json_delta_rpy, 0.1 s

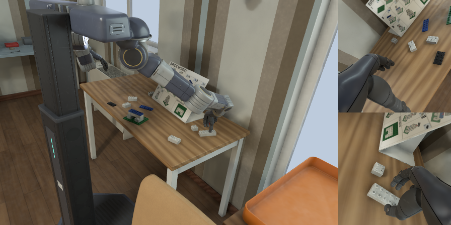R 584 -253 48, 0 0 -100, 55 83 0, 42, tips 15 18 125, 23 75 125, 6 75 125, -10 40 66, -21 39 59. L 400 583 202, 0 0 -100, -83 56 0, 96, tips 15 12 123, 21 -106 124, 4 -106 125, -13 -107 122, -28 -104 102. Base. Camera -472 -901 765, 66 59 -46, 69 -72 6

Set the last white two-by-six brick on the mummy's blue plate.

{"right": {"position": {"x": 0.1, "y": 0.3, "z": -7.9}, "grip": 0.42, "thumb": {"thumb_x": 0.1, "thumb_y": -2.3, "thumb_z": 0.6}, "index": {"index_x": 0.0, "index_y": 1.2, "index_z": 0.5}, "ring": {"ring_x": -1.0, "ring_y": -0.1, "ring_z": -0.3}}}
